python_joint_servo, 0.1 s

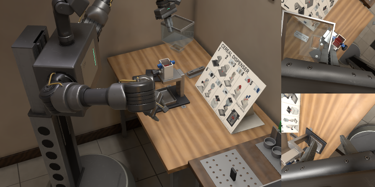R joints 110 19 -119 129 -39 -20 34, 444 -32 187, 25 43 -87, -30 -81 -49, 67. L joints 147 57 -119 120 -74 27 -61, 464 345 405, 28 -20 -94, -59 -81 0, 3. Torso joints 673. Base. Camera 597 -1283 1342, -14 76 -64, 99 14 -5
right.servo_j([1.924, 0.323, -2.080, 2.249, -0.685, -0.342, 0.595])
right.gripper.move(0.067)
left.servo_j([2.572, 0.994, -2.077, 2.091, -1.289, 0.469, -1.071])
left.gripper.move(0.003)
torso.move(0.673)
base.move(0.000, 0.000, 0.000)

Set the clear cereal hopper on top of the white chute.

right.servo_j([1.925, 0.323, -2.080, 2.251, -0.686, -0.343, 0.596])
left.servo_j([2.613, 0.949, -2.006, 2.172, -1.238, 0.586, -1.093])
